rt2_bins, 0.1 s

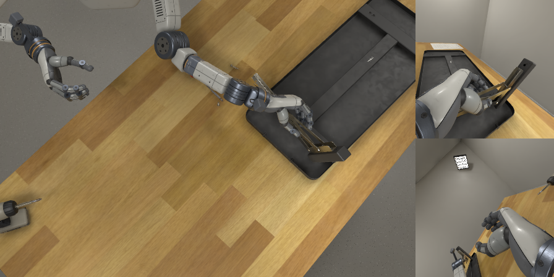R 467 -1 308, 22 98 0, 98 -22 0, 40, tips 15 19 124, 21 74 125, 4 75 126, -12 75 122, -28 77 109. L 559 562 115, 62 45 -64, 47 -87 -16, 20, tips 15 -31 124, 19 -68 125, 4 -65 125, -12 -59 120, -28 -63 109. Camera 956 315 1205, -33 -2 -94, 4 100 -3

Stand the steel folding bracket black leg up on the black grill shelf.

0 128 128 128 128 128 128 148 128 128 128 128 128 128 128 128 128 128 128 128 128 128 128 129 139 129 128 129 127 242 128 128 128 128 128 128 128 128 128 128 128 128 128 128 128
